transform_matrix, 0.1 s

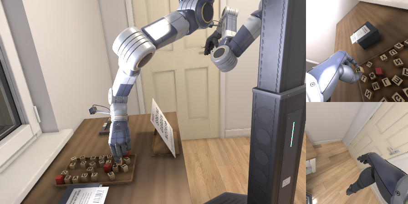R 421 -165 335, 0 0 -100, 100 0 0, 96, tips 15 -12 123, 21 106 124, 4 106 125, -13 107 122, -28 104 102. L 126 558 80, 0 1 -100, 91 -43 0, 6, tips 15 -32 124, 15 -61 125, 6 -44 68, -10 -40 60, -21 -39 54. Base. Camera -587 724 550, 85 -40 -34, -46 -88 -10
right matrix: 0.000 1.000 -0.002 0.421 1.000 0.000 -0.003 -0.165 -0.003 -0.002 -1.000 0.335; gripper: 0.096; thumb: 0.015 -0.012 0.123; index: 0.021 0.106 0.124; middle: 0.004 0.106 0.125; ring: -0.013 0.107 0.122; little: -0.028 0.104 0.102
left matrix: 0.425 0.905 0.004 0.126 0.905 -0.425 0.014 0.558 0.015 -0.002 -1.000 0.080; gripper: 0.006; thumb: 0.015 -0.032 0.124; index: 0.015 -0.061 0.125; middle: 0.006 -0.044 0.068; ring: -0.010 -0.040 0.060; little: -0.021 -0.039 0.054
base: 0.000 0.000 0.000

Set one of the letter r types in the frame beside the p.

right matrix: 0.000 1.000 -0.001 0.422 1.000 0.000 -0.002 -0.165 -0.002 -0.001 -1.000 0.335
left matrix: 0.609 0.793 0.012 0.185 0.793 -0.609 0.032 0.545 0.033 -0.010 -0.999 0.090; gripper: 0.000; thumb: 0.016 -0.046 0.119; index: 0.017 -0.048 0.120; middle: 0.006 -0.044 0.066; ring: -0.010 -0.041 0.058; little: -0.021 -0.039 0.053
